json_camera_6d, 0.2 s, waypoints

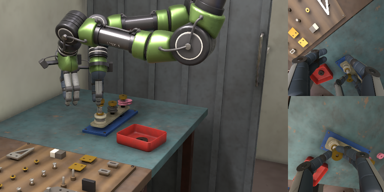R -153 10 1446, -5 89 45, -14 -46 88, 16, tips 0 -18 143, 12 9 144, -12 22 148. L -231 4 1328, -2 95 30, -41 -28 87, 46, tips 0 32 146, 12 -31 146, -12 -31 147. Base. Camera 560, 2 -95 -30
{"right": {"position": [-0.153, 0.010, 1.446], "rotation": [-0.989, 0.015, -0.148, -0.138, -0.458, 0.878], "gripper": 0.016, "thumb": [0.000, -0.018, 0.143], "index": [0.012, 0.009, 0.144], "middle": [-0.012, 0.022, 0.148]}, "left": {"position": [-0.231, 0.004, 1.328], "rotation": [-0.912, 0.105, -0.396, -0.410, -0.281, 0.868], "gripper": 0.046, "thumb": [0.000, 0.032, 0.146], "index": [0.012, -0.031, 0.146], "middle": [-0.012, -0.031, 0.147]}, "base": [0.000, 0.000, 0.000]}

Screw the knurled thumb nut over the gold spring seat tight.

{"right": {"position": [-0.147, 0.011, 1.448], "rotation": [-0.990, 0.021, -0.139, -0.134, -0.459, 0.878], "gripper": 0.020, "thumb": [0.000, -0.019, 0.143], "index": [0.012, 0.012, 0.144], "middle": [-0.012, 0.025, 0.148]}, "left": {"position": [-0.230, 0.004, 1.328], "rotation": [-0.912, 0.104, -0.397, -0.410, -0.281, 0.868], "gripper": 0.046, "thumb": [0.000, 0.032, 0.145], "index": [0.012, -0.031, 0.146], "middle": [-0.012, -0.031, 0.147]}, "base": [0.000, 0.000, 0.000]}
